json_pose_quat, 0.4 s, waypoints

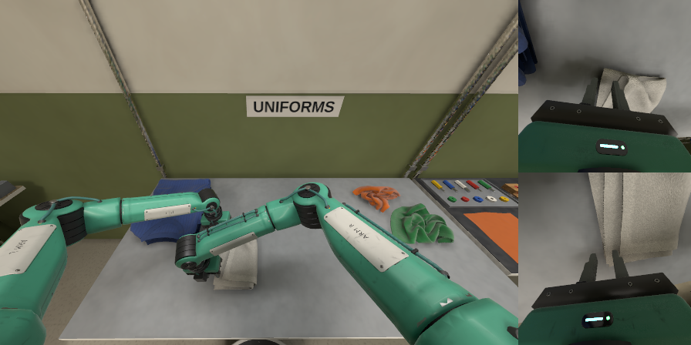R 385 173 842, 6 -13 -99, -2 -99 13, 29. L 548 164 839, -7 -13 -99, -1 -99 13, 27. Base. Head 0 40. Camera 141 3 1536, 76 0 -64, 0 -100 0
{"right": {"position": [0.385, 0.173, 0.842], "rotation": [0.066, 0.997, -0.008, 0.032], "gripper": 0.029}, "left": {"position": [0.548, 0.164, 0.839], "rotation": [0.065, 0.997, -0.008, -0.034], "gripper": 0.027}, "base": [0.000, 0.000, 0.000], "head": [0.001, 0.697]}

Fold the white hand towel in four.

{"right": {"position": [0.385, 0.170, 0.867], "rotation": [0.029, 0.999, -0.019, 0.030], "gripper": 0.032}, "left": {"position": [0.548, 0.167, 0.864], "rotation": [0.029, 0.999, -0.016, -0.036], "gripper": 0.031}}
